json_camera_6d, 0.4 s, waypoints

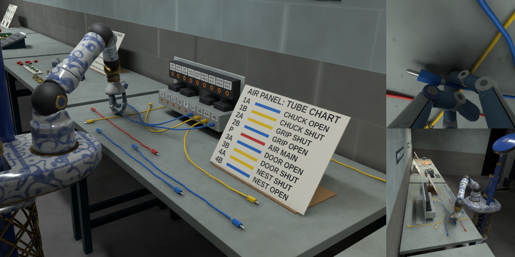R -355 -74 1844, 8 97 22, 58 13 -80, 11, tips 0 29 101, 6 2 144, -6 2 144. Base. Camera 609, 2 -93 -36
{"arm": {"position": [-0.355, -0.074, 1.844], "rotation": [0.808, -0.192, 0.557, 0.584, 0.130, -0.801], "gripper": 0.011, "thumb": [0.000, 0.029, 0.101], "index": [0.006, 0.002, 0.144], "middle": [-0.006, 0.002, 0.144]}, "base": [0.000, 0.000, 0.000]}

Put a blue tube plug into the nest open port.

{"arm": {"position": [-0.355, -0.075, 1.845], "rotation": [0.808, -0.193, 0.557, 0.584, 0.130, -0.801], "gripper": 0.028, "thumb": [0.000, 0.028, 0.102], "index": [0.017, 0.009, 0.146], "middle": [-0.017, 0.010, 0.146]}, "base": [0.000, 0.000, 0.000]}
